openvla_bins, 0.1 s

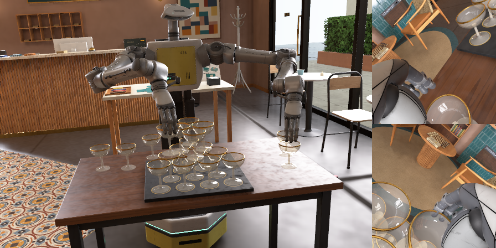R -63 13 1261, 6 96 27, 25 25 -93, 81, tips 11 3 134, 26 99 135, 7 101 135, -11 98 131. L 451 47 1433, 6 96 27, 31 -27 91, 103, tips 9 9 133, 25 -110 136, 7 -111 135, -11 -111 131. Base. Camera 609, -6 -96 -27

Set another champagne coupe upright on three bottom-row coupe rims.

128 128 128 128 128 128 162 128 127 128 128 128 128 128 128 128 128 128 128 128 128 128 128 128 128 253 128 128 128 128 128 128 128 128 128 128 128 128 128 128 128
